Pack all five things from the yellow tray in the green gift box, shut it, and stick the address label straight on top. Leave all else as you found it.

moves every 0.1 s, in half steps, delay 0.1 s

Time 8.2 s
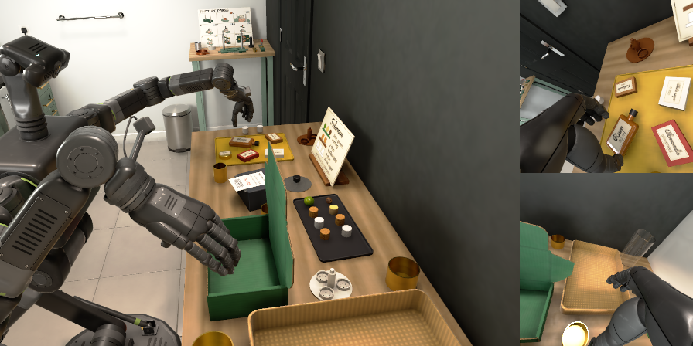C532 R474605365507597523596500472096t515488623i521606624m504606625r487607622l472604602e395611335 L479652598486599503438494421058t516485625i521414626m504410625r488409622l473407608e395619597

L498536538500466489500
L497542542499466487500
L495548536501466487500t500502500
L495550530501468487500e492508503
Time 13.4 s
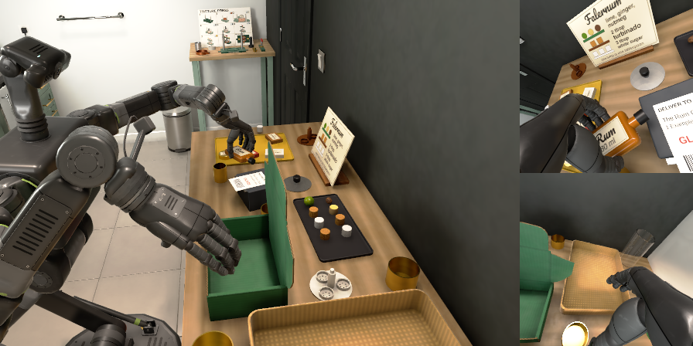C532 R474605365507597523596500472096t515488623i521606624m504606625r487607622l472604602e395612335 L481653535494600494419492442054t515491624i521421625m504421625r487422621l473425609e414619585

L497490383499526497500e555494444
L497492383500522496500e555492440
L499494384501520496500
L501494385501516496500
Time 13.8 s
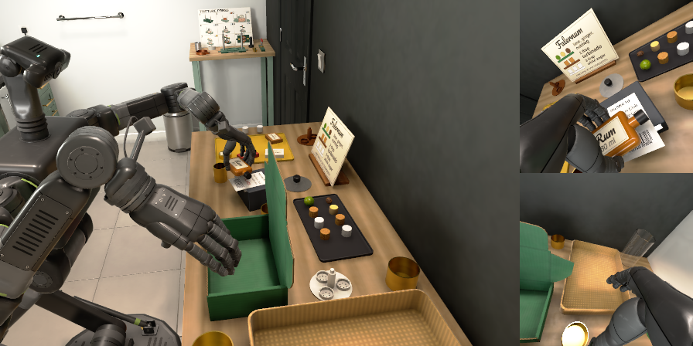C532 R474605364507597523596500472096t515488623i521606624m504606625r487607622l472604602e395611335 L481652511495600495410493456054t515491624i521421625m504421625r487422621l473425609e425617574

L503496386501516498500
L505498386499514497500
L505498384499512497500e544490407
L505498386501510496500e538490405
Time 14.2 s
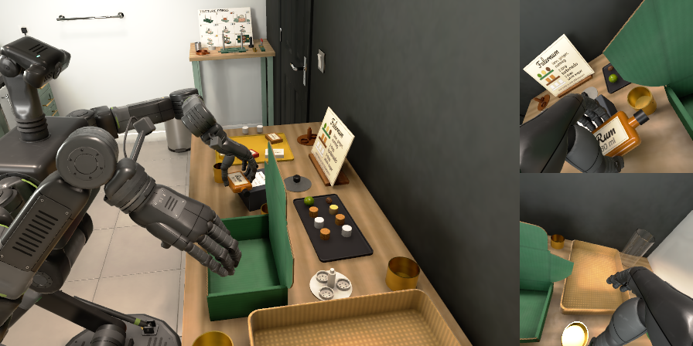C532 R474605364507597523596500472096t515488623i521606624m504606625r487607622l472604602e395611335 L482652487496600497406495466054t515491624i521421625m504421625r487422621l473425609e436617558

L505498384501510496500e533488397
L507500385501510498500t499475496i499513498r501504500e526494397
L507500385499510497500e519492394
L508500390501510498500
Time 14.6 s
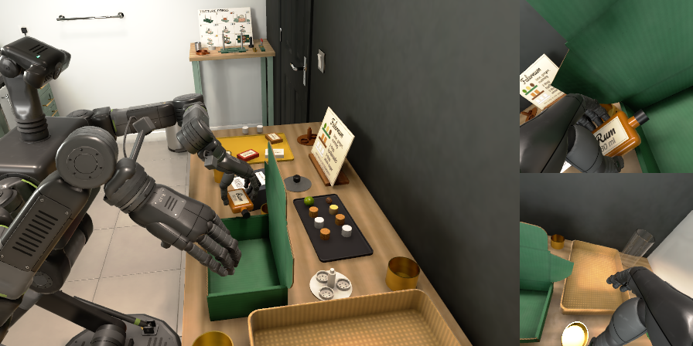C532 R474605364507597523596500472096t515488623i521606624m504606625r487607622l472604602e395611335 L483652464497600498404496473054t515491624i521421625m504421625r488422622l473425609e443615537

L508498388500510496500
L507500387501510496500e497484390
L507502387501510498500e489474389
L508500390499510497500e482480389
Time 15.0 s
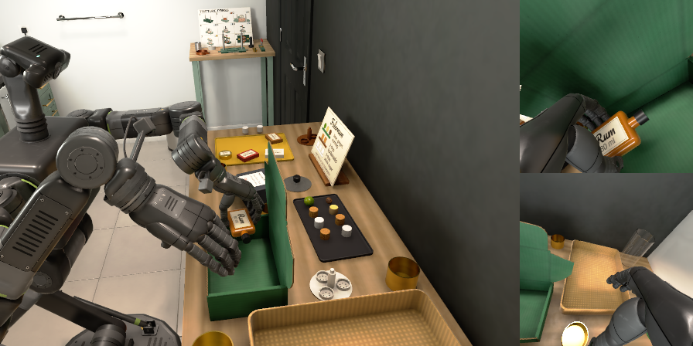C532 R474605364507597523596500472096t515488623i521606624m504606625r487607622l472604602e395611335 L485653441498600500402498479054t514491624i521421625m504421625r488422622l473425609e444613516

L507502396499510497500e477496393
L505504419499510497500e478502412
L503504446499508497500
L503502475499506497500
